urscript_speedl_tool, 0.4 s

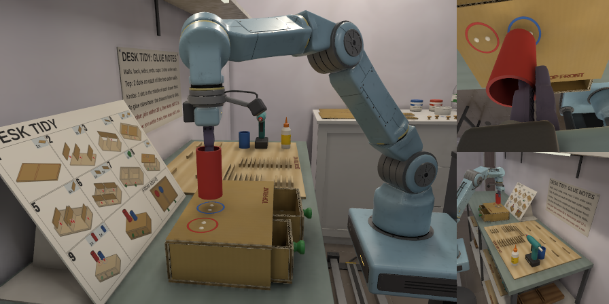R -39 157 583, 0 100 1, 4 -1 100, 3. Base. Camera 1205, -1 26 96, 100 3 0

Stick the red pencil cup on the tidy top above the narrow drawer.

speedl(in_tool([0.009, -0.139, 0.006, 0.00, -0.02, 0.31]), a=5)
rq_move(255)
set_base([0.000, 0.000, 0.000])
